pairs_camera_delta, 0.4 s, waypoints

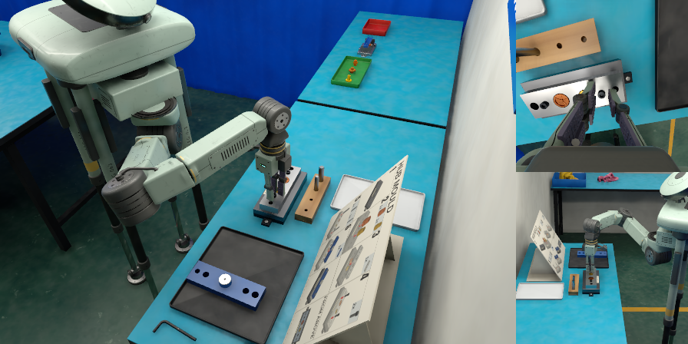R 44 53 1080, 5 76 65, -61 54 -58, 21. Base. Camera 1620, -4 -76 -65

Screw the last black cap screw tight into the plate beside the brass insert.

position x=+0 y=-1 z=+0 rotation rx=-1.9 ry=-32.7 rz=-28.1 grip=-21 | base forward=+0 left=+0 turn_left=+0.0
